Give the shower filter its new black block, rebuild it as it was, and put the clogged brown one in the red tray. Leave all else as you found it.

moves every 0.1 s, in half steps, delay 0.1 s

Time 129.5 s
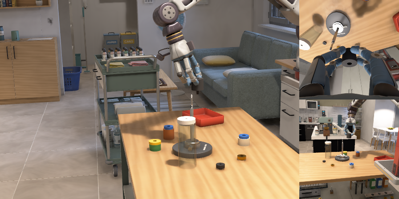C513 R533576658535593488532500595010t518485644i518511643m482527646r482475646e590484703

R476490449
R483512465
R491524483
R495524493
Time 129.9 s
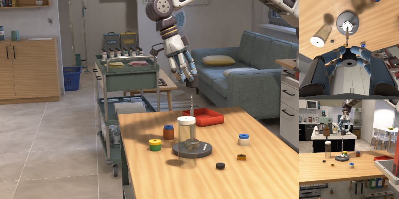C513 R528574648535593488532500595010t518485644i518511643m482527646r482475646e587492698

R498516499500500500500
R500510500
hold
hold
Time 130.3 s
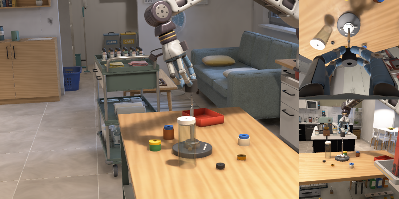C513 R528577648535593488532500595010t518485644i518511643m482527646r482475646e586493698

hold
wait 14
R500510500
R500520500
R500536500
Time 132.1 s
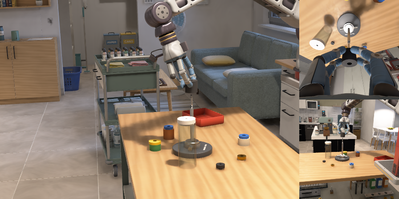C513 R528579648535593488532500595010t518485644i518511643m482527646r482475646e586493698

R500546500
R500560500
R500566500
R500568500
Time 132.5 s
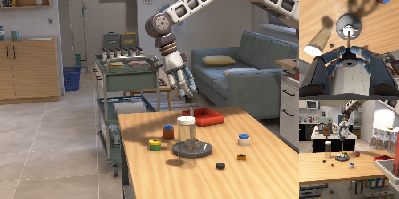C513 R528590648536593488532500595010t518485644i518511643m482527646r482475646e584498697

R500568500
R498570499
R500570500
R500568500
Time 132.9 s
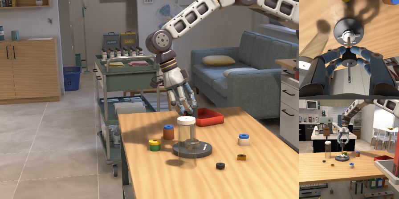C513 R528604648536593488532500595010t518485644i518511643m482527646r482475646e581505695

R500568500
R500566500
R500562500
R500546500
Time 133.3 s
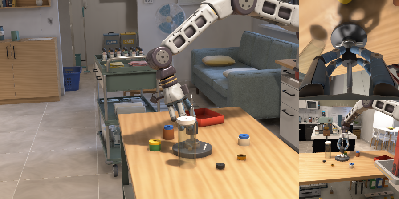C513 R528618648536593488532500595010t518485644i518511643m482527646r482475646e579513694

R498528499
R500514500
R500506500
hold
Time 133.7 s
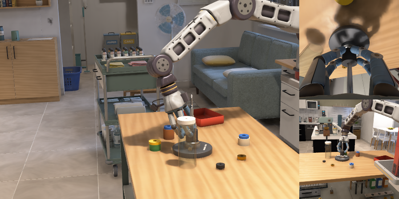C513 R528622648535593488532500595010t518485644i518511643m482527646r482475646e578515693

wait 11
R500502500500502500500t500499500i500501500r500514496
R502500501500504500500t500494501i500507502m500493498r500507498
R501500503500504500500t500484503i500518504m500503500r500496500
Rt500480502i500524503m500510500r500489500
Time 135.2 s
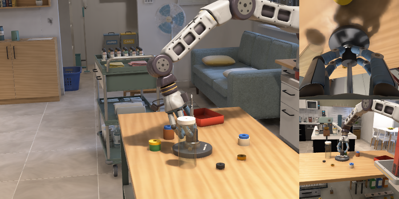C513 R528621648535593487534500594024t518478645i518518645m482527646r482473646e578515694

Ri500519502m500511500r500488500
Rt500492500m500508500r500491500
Rm500503500r500497500
hold
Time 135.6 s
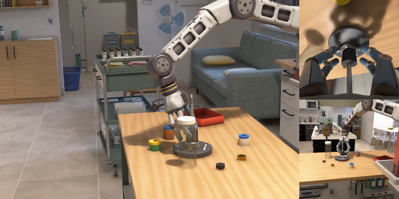C513 R528622648535593487534500594058t518463646i518537647m482537646r482463646e578515694

hold
R498488499t500498500i500502500m500502500r500498500
R498470499t500495500i500506500m500505500r500495500
R500440500t500494500i500507500m500507500r500494500
R502420501m500505500r500495500
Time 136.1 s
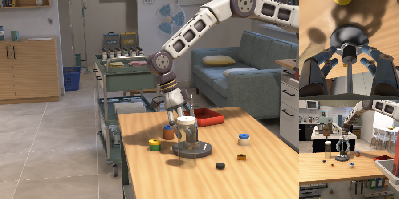C513 R528616648535593487534500594066t518459646i518541647m482541646r482459647e579511694

R500402500
R500396500
R500392500
R501394498
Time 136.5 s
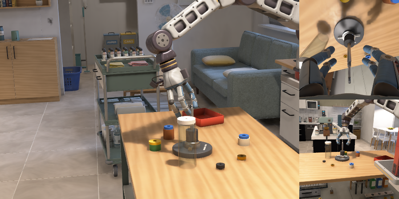C513 R528595648535593487534500594071t518457646i518544647m482543646r482457647e583500696

R500406500
R499420502
R495448513
R490476526
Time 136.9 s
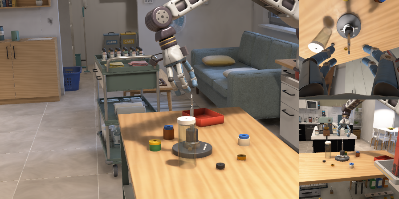C513 R528579649535593487534500594071t518457646i518544647m482543646r482457646e586493698

R477508549
R468532569
R461556584500498500500
R461568588
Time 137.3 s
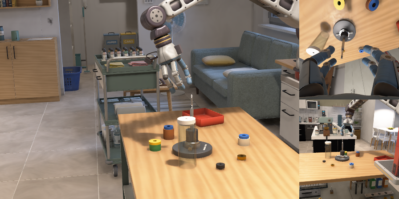C513 R522584661535593487534500594071t518457646i518544647m482543646r482457646e582495704

R460576586500498500500
R461578584
R463584580
R464588576500498500500
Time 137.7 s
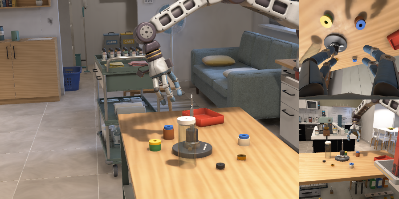C513 R514600678536593487533500594071t518457646i518544647m482543646r482457646e575504712

R471588564
R477582549
R487562527
R494542510
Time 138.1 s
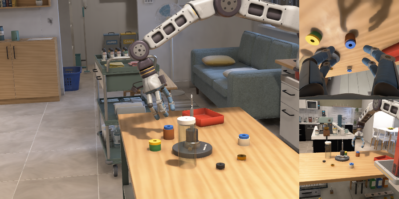C513 R509616689536592487532500595071t518457646i518544647m482543646r482457646e569516717

R499520502
R500510500
hold
hold
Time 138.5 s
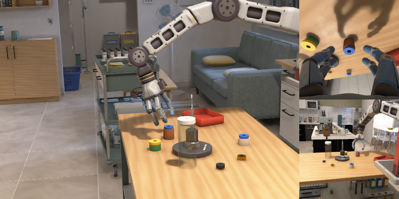C513 R509619689536593488532500595071t518457646i518544647m482543646r482457646e569518717

R500500500
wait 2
R500508500t500504500i500497500m500496500r500504500
R500516500t500507500i500493500m500493500r500507500
R500532500t500510500i500490500m500490500r500510500
R498540499t500511500i500489500m500489500r500511500
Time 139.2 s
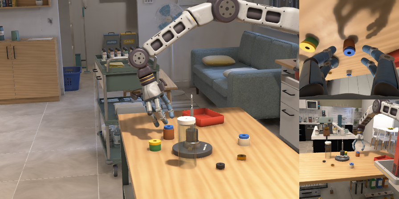C513 R509622689536593488532500595058t518464646i518538647m482537646r482463647e568520717

R500538500t500511500i500488500m500488500r500512500
R500524500t500511500i500488500m500488500r500512500
R500512500t500511500i500488500m500488500r500512500
Rt500511500i500488500m500489500r500512500
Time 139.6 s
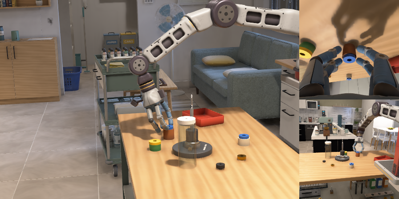C513 R509627689536592488532500595030t518478646i518524647m482524647r482476647e567524716

Rt500501499i500497499m500498499r500503499
Rt500501498i500495497m500493497r500507497
Rt500503497i500492496m500488495r500512495
Rt500505498m500487496
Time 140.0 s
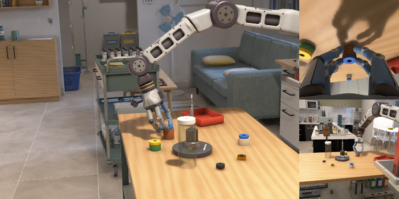C513 R509628689536593488532500595017t518483645i518516644m482523646r482478646e567524716

Rr500512496
Rt500501500i500499499
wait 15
R500488500
R500472500
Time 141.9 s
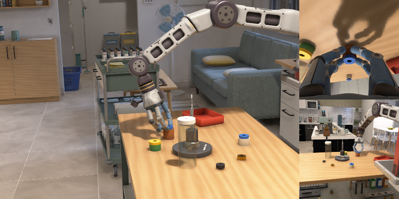C513 R509628689536593488532500595010t518485644i518511642m482523646r482478646e567524716

R501448498502498501500
R501428494502496501500
R507408479500490500500
R514400464500482500500
